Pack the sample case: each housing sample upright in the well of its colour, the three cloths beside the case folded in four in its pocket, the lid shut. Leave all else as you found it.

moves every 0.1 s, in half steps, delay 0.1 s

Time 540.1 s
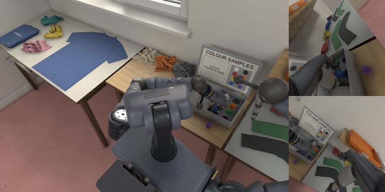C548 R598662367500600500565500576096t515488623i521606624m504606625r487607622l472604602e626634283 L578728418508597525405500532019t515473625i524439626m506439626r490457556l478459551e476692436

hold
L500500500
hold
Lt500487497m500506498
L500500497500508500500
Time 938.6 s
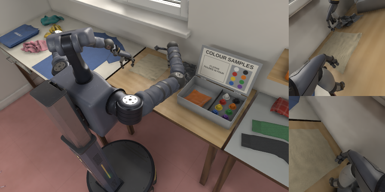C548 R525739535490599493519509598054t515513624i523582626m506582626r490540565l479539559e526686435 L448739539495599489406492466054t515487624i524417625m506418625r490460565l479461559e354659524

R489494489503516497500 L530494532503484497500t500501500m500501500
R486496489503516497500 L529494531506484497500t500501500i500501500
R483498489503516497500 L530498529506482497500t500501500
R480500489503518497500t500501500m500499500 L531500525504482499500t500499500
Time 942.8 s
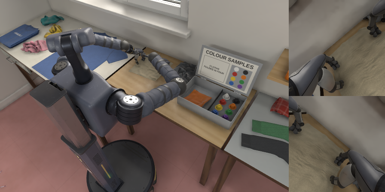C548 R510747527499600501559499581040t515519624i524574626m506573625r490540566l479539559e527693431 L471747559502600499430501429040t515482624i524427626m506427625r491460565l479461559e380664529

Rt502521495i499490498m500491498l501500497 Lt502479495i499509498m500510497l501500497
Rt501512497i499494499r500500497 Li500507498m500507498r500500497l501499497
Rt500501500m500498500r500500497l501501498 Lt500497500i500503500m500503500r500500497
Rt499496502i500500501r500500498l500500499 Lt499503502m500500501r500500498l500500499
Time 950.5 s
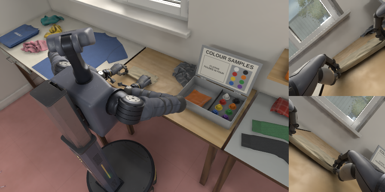C548 R483745495532583545550445567000t516545622i523558625m506557625r490543556l478542551e526712418 L443745527540583538443555439000t517456622i523442625m506444624r490457556l478458551e340683516

hold
hold
R499500499494500503500t501512495i499491497m500493496l500500501 L499498499496500504500t500488495i499508497m499506497r500500501
R497498497490500507500t500503498i500496498m500497498r500498504 L497498497492500509500t499497499i500503499m499502499r500502504l500500502
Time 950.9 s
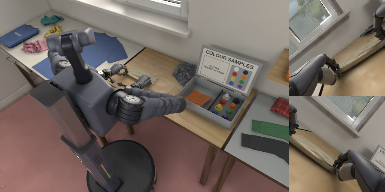C548 R483745494531584544551446567000t516545622i523558625m506557625r490543556l478542551e526712417 L443746526539584537442554439000t517456622i523442625m506444624r490457556l478458551e340683515

R493498493486500511500t499487502i500506500m500507500r500496506l501499504 L493498493487500513500t499512502i500494500m500492501r500502507l501503505
R491498489482500513500t499488502i500504500m500504500r500498505l501498505 L491498489485500516500t498512502i500496500m500494501r500502508l501503507
R490498487479500516500t499478502i500513501m500513501e504494501 L490496487482500519500t498522502i500488501m501486501l501502506
R490498487479498516500t500491501i500504501m500504501r500500502e504492504 L490496487480502520500t499508501i500497501m500496501r500501503
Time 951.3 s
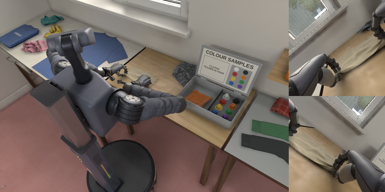C548 R481745492524591534555458573012t515534624i524562625m506561625r490540562l478540555e526712417 L441745524530591529437542434013t515465624i523438625m506438625r490459563l479461557e339680516

R490496487479498516500t500488500i500510500m500510500r500500502l500500502e503494503 L490498487482502519500t500514500i500491500m500491500r500500502
R490496487480500514500t500496500i500502500m500503500r500500502 L490500487483500517500t500507500i500498500m500499500l500500501
R491496492482500513500t500489500i500510500m500511500r500500502l500500502 L493496490485500516500t500517500i500490500m500490500r500500501
R494494494485500513500t500498500i500503500m500503500r500500502 L494494492485500513500t500509500i500498500m500498500
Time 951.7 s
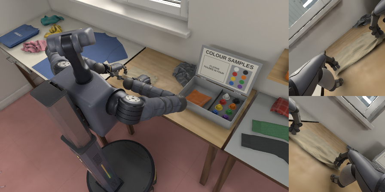C548 R478745489513597520558476578033t515523624i524571626m506571625r490540564l478540558e527711418 L438745521518597516432524430033t515478624i523430626m506430625r490459566l479461559e339676516

R497486497487500510500t500492500i500509500m500509500r500500502 L497486494486500511500t500510500i500491500m500491500e506480506
R497478497489500509500t500498500i500503500m500502500 L499478496489500511500t500499500i500497500m500497500e504476507
R499470499489500509500t500494500i500506500m500506500l501499501 L501470499490500510500t500502500i500493500m500493500
R500468500489500509500 L501468501492500509500
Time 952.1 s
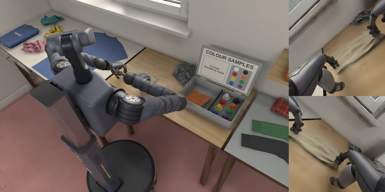C548 R477741488506599511559488580047t515516624i524578626m506578625r490540566l478540559e527710419 L437742520510599507431512429049t515487624i523422626m506422626r490460566l478461560e340673517

R501478501 L501476501494500506500
hold
hold
hold
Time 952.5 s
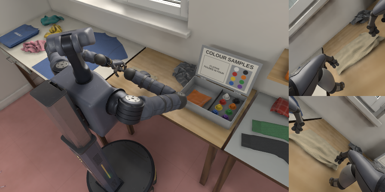C548 R477738488503600507559493580053t515513624i524581626m506581625r490540566l479539560e527708420 L437738520506600504430507429054t515488624i523419626m506419626r490460566l478461560e340670518

R500496500500496500500 L497496503500502500500
R501490501499492501500t500499500i500501500 L496492504499504501500t500501500i500499500m500499500
R503480506496486501500 L492484506499508504500
R503472508496478501500m500501500 L489476509497510506500t500502500i500497500m500498500
R503468511496472501500 L483472511497514506500i500498500
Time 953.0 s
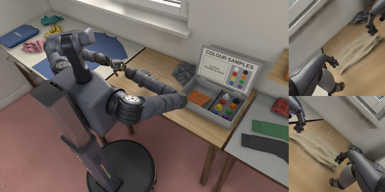C548 R477736489502600505555494583054t515512624i524582626m506581625r490540566l479539560e528707420 L436736521505600503428505431055t515488624i523418626m506418626r490460566l478461560e339669517

R503468511496470504500t500499500i500501500e524468496 L483472511497516506500t500503500i500497500m500497500
R502474513497468503500 L483474509497514506500
R500482517499466501500m500501500 L485478507497512503500i500498500m500498500
R500486520499466501500 L486482506499510501500
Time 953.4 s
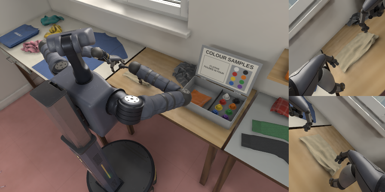C548 R478729491499600503535498593056t515512624i524582626m506582625r490540566l479539560e533701419 L433731523501600501421501438061t515491624i523415626m506415626r490460566l478461560e333666513

R497488523499468501500t500499500i500501500 L486484506500510500500t500502500i500498500m500498500
R496490524500468500500 L487484504500510500500
R495492528500468500500t500499500m500501500 L487486504500510500500t500503500i500498500m500498500
R495492528500468500500 L489486503500510500500
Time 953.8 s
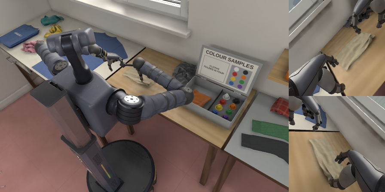C548 R477727496499600501508499600057t515511624i524583626m507583625r490540566l479539560e535697419 L429727524500600500416500445065t515493624i524413626m506413626r490460566l478461560e328666509

R492494528500466500500t500499500i500501500m500501500 L489488503500508500500i500498500m500498500
R492496528500466500500 L489490503500508500500
R492496528500468500500t500499500m500501500 L490492504500510500500t500502500i500498500m500498500
R493498527500468500500 L492494503500508500500
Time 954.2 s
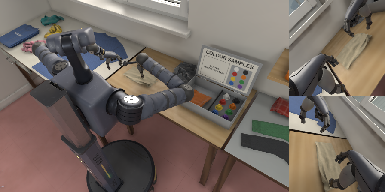C548 R476726502499600500487499599059t515510624i524584626m507584625r490540566l479539560e535695421 L427724525500600500413500450068t515495624i524411626m506412626r490460566l478461560e326666507

R493500527501466501500t500499500i500501500m500501500 L493494501500506500500t500503500i500498500m500498500
R495502526501466501500 L494494503500506500500
R495502526500468500500t500498500m500501500e493484518 L494494503500506500500t500502500i500498500m500497500
R492504526500468500500e489490520 L494496503500506500500m500498500
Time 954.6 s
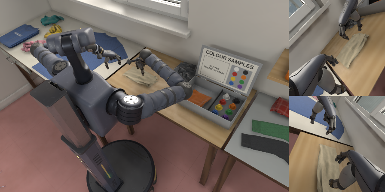C548 R474726508498600500460499592060t515509624i524585626m507585625r490540566l479539560e533692425 L426723525500600500410500456073t514497624i524409626m506409626r490460566l478461560e324666505

R492506526500468500500i500501500m500501500e485494521 L493496501t501502500i500498500m500498500
R492508526500466500500 L494496503500504500500
R495508526500468500500 L496496501500506500500t500502500i500498500m500498500
R493508524500470500500
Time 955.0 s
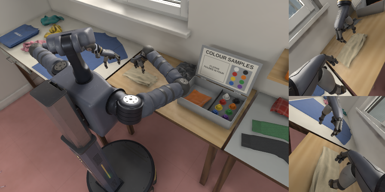C548 R472727513499600499442500581062t515508624i524585626m507586625r490540566l479539560e530691429 L424722526500600500409500458076t515499624i524408626m507407626r490460566l478461560e323665504

R495508520500474500500 L497500500500504500500
R494506514500482500500 Lt500501500
R496504507500490500500 L500500500
hold
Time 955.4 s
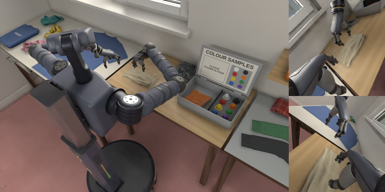C548 R471728518499600499428500569063t515508624i524586626m507586625r490540566l479539560e526691433 L424722526500600500408500461079t515500624i524406626m507406626r490460566l478461560e322665504

R501500501501498501500
hold
R500500500500500500500
hold
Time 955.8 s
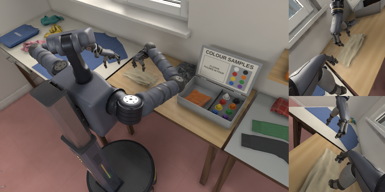C548 R471729518498600499426499567063t515508624i524586626m507586625r490540566l479539560e525691434 L424722526500600500408500461080t515501624i524406626m507406626r490460566l478461560e323665504

R503500497
R510500493501500501500
R518500487503500503500
R525500486504500504500
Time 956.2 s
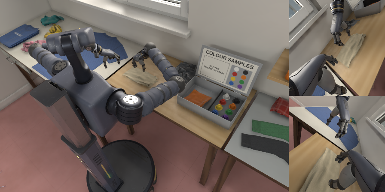C548 R472729518498600499426499567063t515508624i524586626m507586625r490540566l479539560e526692433 L424722526500600500408500461080t515501624i524406626m507406626r490460566l478461560e323665504

R531502483506500506500
R534502480506500506500
R531502480506500506500
R530502481509500506500
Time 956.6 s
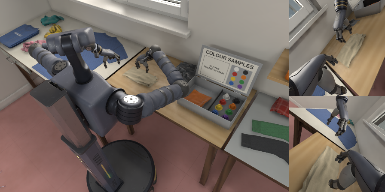C548 R478729514494600503426494567063t515508624i524586626m507586625r490540566l479539560e531694427 L424722526500600500408500461080t515501624i524406626m507406626r490460566l478461560e323665504

R528504483509500506500
R527506484506500506500
R524506487506500506500
R523506488506500506500
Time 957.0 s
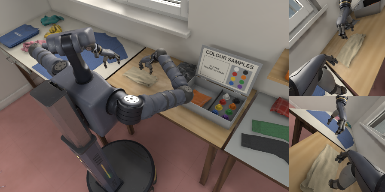C548 R483730511490599509427487567063t515508624i524586626m507586625r490540566l479539560e534697419 L424722526500600500408500461080t515501624i524406626m507406626r490460566l478461560e323665504

R520510489506500506500
R517516489506500506500
R517524491506500506500
R515528493504500507500
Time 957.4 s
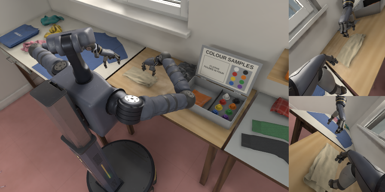C548 R488732509486598513427481566063t515508624i524586626m507586625r490540566l479539560e536700414 L424722526500600500408500461080t515501624i524406626m507406626r490460566l478461560e323665504

R513530493504500507500e503516480
R510528493504500504500
R507522496503500503500
R504516499
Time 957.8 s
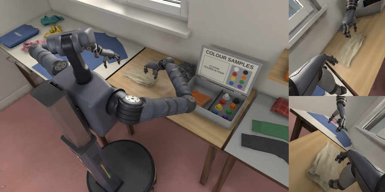C548 R490738507482597516428476565063t515508624i524586626m507586625r490540566l479539560e537704409 L424722526500600500408500461080t515501624i524406626m507406626r490460566l478461560e323666504

R501516501
R500518500
R499520499
R499518499
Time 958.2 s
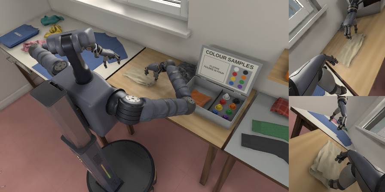C548 R491742507481597517429475565063t515508624i524586626m507586625r490540566l479539560e536706409 L424722526500600500408500461080t515501624i524406626m507406626r490460566l478461560e323666504

R500514500
R501510501
hold
R503506503t500499500
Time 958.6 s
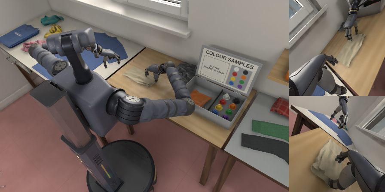C548 R491744507481597517429475565063t515508624i524586626m507586625r490540566l479539560e535707408 L424722526500600500408500461080t515501624i524406626m507406626r490460566l478461560e323666504

R506506506501500501500
R509506508
R509506508
R509506511t498498500
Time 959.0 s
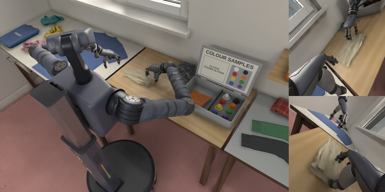C548 R492744508481597517429475565062t517508624i524586626m507586625r490540566l479539560e535707409 L424722526500600500408500461080t515501624i524406626m507406626r490460566l478461560e323666504

R510506513t497498500
R511506511
R511506511
R511506511t497497500
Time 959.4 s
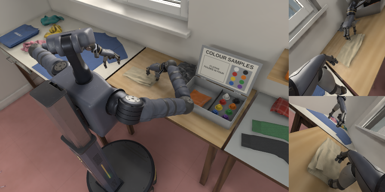C548 R493744510481597517429475565062t516509624i524586626m507586625r490540566l479539560e534707411 L424722526500600500408500461080t515501624i524406626m507406626r490460566l478461560e323666504

R510506510t496497501
R509506508
R507506507t496497500
hold
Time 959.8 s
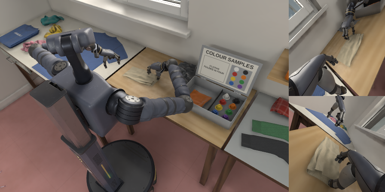C548 R495744512481597517429474565062t515508625i524586626m507586625r490540566l479539560e533707413 L424722526500600500408500461080t515501624i524406626m507406626r490460566l478461560e323666504

Rt497497499
hold
R503506500t498497500
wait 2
R503502500t499497500
R503498500t500497500i500501500
R501488501t501503500i500498500m500498500r500500499
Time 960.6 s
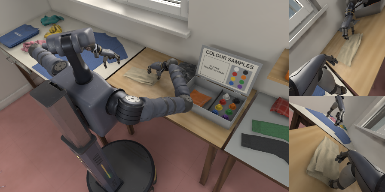C548 R496744513481597517429475565064t514507625i524586626m507586625r490540566l479539560e533706413 L424722526500600500408500461080t515501624i524406626m507406626r490460566l478461560e323666504

R500478500500500500500t501501500i500499500m500499500r500501500
R497476500499498499500t501503500m500498500r500500499
R492482503496498496500t501509500i499495500m500494500r500500497l500500498
R482488507494496494500t501501500i500499500m500499500r500499500l500501500
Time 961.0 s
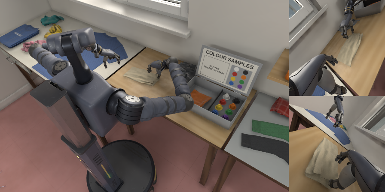C548 R495740513482597516428476565061t515508625i524585626m507584625r490540566l479539560e534704414 L424722526500600500408500461080t515501624i524406626m507406626r490460566l478461560e323666504

R473490510493494493500t501508499i500495499m500495499r500500499l500500499
R468492513493494493500t500498500i500501500m500502500r500500502l500500501
R462494513493496493500m500501500
R461496514493496493500i500502500e486480534
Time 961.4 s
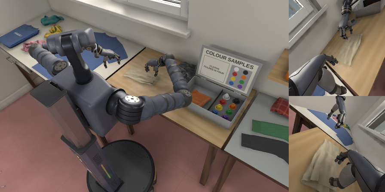C548 R491739515486598511425482564051t515514624i524581625m507580625r490540565l479539559e532702419 L424722526500600500408500461080t515501624i524406626m507406626r490460566l478461560e323666504

R462496513494494492500t500499500i500499500
R463498512494494492500i500499500
R463500512493496493500
R465502510493496493500t500505500i500498500m500497500r500500499
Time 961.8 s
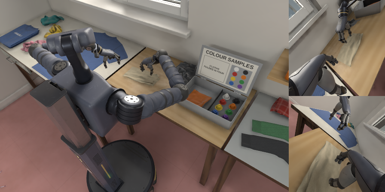C548 R483738517491599506422489561055t515512625i523582625m507582625r490540566l479539559e529698426 L424722526500600500408500461080t515501624i524406626m507406626r490460566l478461560e323666504

R465504510494494492500t500502500i500499500m500498500r500501500
R469504509494494492500t500506500i500496500m500497500r500500499
R475506509493496493500t500499500i501500500m499500500r500500501
R482512504496498496500i501500500
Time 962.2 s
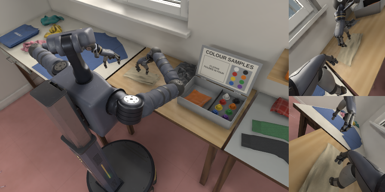C548 R476739519497600501419497559051t515515625i523580626m507580625r490540566l479539559e524696433 L424722526500600500408500461080t515501624i524406626m507406626r490460566l478461560e323666504

R489516503i500501500m500501500
R494516500
R497514500
R500514500
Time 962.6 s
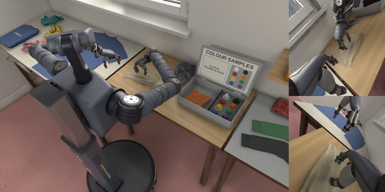C548 R473742520499600499419500558052t515514625i524580626m506580625r490540566l479539559e521697435 L424722526500600500408500461080t515501624i524406626m507406626r490460566l478461560e323666504

R500516500
R500516500
R500514500
R500512500
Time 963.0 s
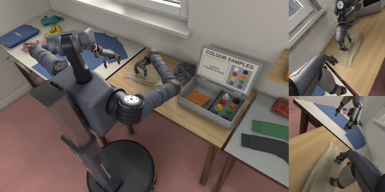C548 R473745520498600499419499558052t515513625i524580626m506581625r490540566l479539559e521698435 L424722526500600500408500461080t515501624i524406626m507406626r490460566l478461560e323666504

R501508499
R501504499
R500504500
Rt500501500
